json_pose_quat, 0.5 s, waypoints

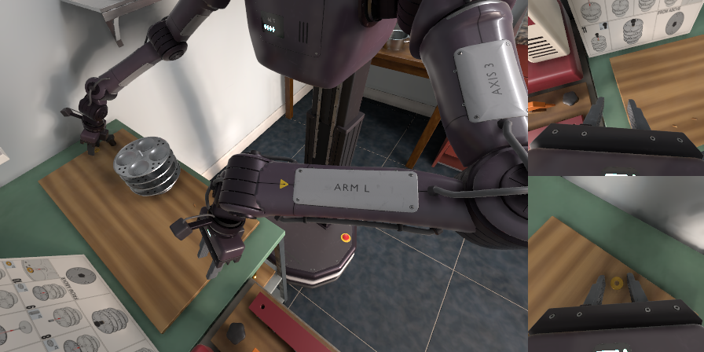R 529 -682 827, 38 -38 -84, -71 -71 0, 39. L 512 93 948, 48 -14 -86, -28 -96 0, 42. Base. Camera 537 346 1460, -41 -49 -77, -69 72 -9
{"right": {"position": [0.529, -0.682, 0.827], "rotation": [0.107, 0.887, -0.368, 0.258], "gripper": 0.039}, "left": {"position": [0.512, 0.093, 0.948], "rotation": [0.037, 0.955, -0.139, 0.259], "gripper": 0.042}, "base": [0.000, 0.000, 0.000]}

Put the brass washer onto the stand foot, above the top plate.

{"right": {"position": [0.529, -0.682, 0.825], "rotation": [0.107, 0.888, -0.368, 0.256], "gripper": 0.019}, "left": {"position": [0.513, 0.093, 0.948]}}
